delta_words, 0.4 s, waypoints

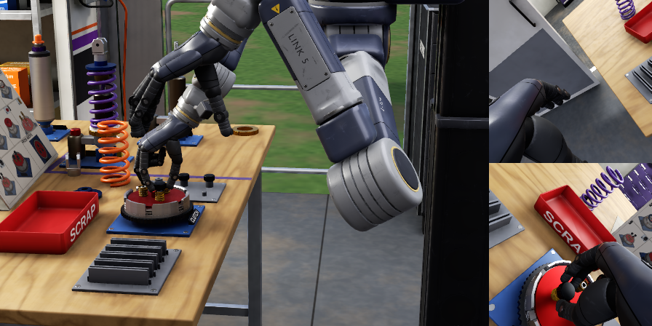R -175 512 1566, -1 100 1, -99 0 -14, 22, tips 15 29 125, 24 65 126, 7 65 126, -9 40 66, -21 39 59. L -86 275 1088, 0 100 0, 99 0 -15, 96, tips 15 12 123, 21 -106 124, 4 -106 125, -13 -107 122, -28 -104 102. Base. Camera 603, 0 29 96, 100 1 0

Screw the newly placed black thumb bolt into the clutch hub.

R left 2 near 1 tipnear 1 cw 26 close 17t500502500i500497499m500498500r499500500l500501500 L right 0
